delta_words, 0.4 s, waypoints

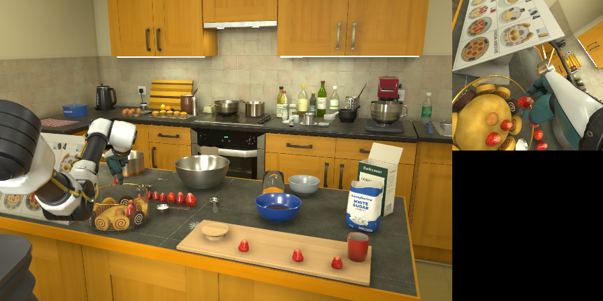R -368 421 1246, 5 97 23, -59 -16 79, 12, tips 15 27 124, 16 64 125, 6 45 63, -10 43 55, -22 42 51. Base. Camera 557, 0 25 97, 100 1 0

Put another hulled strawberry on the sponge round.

R left 2 down 68 away 10 tipaway 0 close 12t502508498i501492498m500500500r500500500l500500500 B500500500
